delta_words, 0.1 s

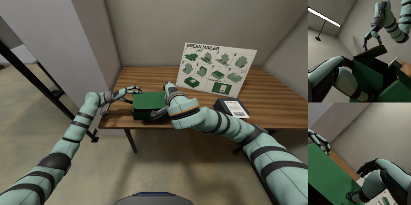R 54 309 327, -5 86 51, -2 -51 86, 49, tips 13 8 104, 18 70 105, 3 71 105. L -93 378 385, 83 53 18, -52 85 -12, 70, tips 14 -3 105, 18 -85 106, 3 -85 105. Base. Head 0 34. Camera 1280, 0 73 68, 100 0 0

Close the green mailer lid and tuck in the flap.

R left 40 down 8 away 4 tipaway 2 tipright 2 open 1t500500500 L right 1 down 4 away 1 tipaway 0 open 3t498505499i500504501m500500500 B500500500
